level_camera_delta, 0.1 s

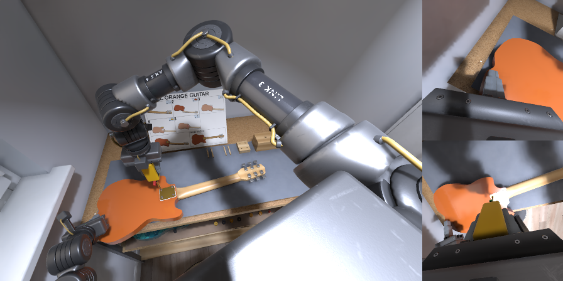R -212 519 317, 0 100 1, 98 -1 18, 42. L -432 672 203, -32 70 63, 89 0 45, 0. Base. Camera 747, 0 75 66, 100 0 0

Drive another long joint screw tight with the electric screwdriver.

R500505500500500500490 L500503500499500500500 B500500500
